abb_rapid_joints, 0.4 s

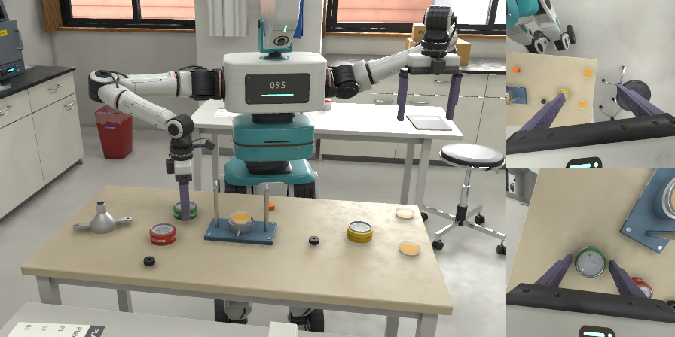R joints 108 73 -123 132 -97 75 -37, 322 -297 22, 0 0 -100, 100 9 0, 91. L joints 146 64 -118 96 116 -111 32, 390 380 316, 0 0 -100, 0 100 0, 128. Torso joints 315. Base. Camera 1654 -201 693, -92 8 -38, 8 100 0
T_ROB_R: MoveAbsJ [107.7,73.1,-122.7,132.0,-96.7,75.0,-36.7], vmax, fine, tool0;
T_ROB_R: g_MoveTo 91.5;
T_ROB_L: MoveAbsJ [145.8,63.6,-117.8,96.5,116.0,-110.5,31.6], vmax, fine, tool0;
T_ROB_L: g_MoveTo 128.0;
Set_torso [314.8];
Set_base [0.0,0.0,0.0];

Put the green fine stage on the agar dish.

T_ROB_R: MoveAbsJ [107.3,73.0,-122.9,132.0,-97.1,74.7,-36.6], vmax, fine, tool0;
T_ROB_R: g_MoveTo 64.5;
